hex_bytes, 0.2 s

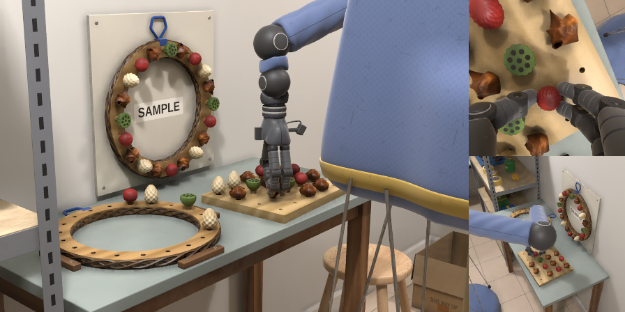R 102 493 1631, 1 100 -3, 27 -3 -96, 26, tips 0 -24 176, 15 24 178, -15 24 178. Base. Camera 546, 0 25 97, 100 0 0

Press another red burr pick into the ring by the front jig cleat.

8017FE7E3800800800ED480081F7F48007E67F88007E47F7800800800
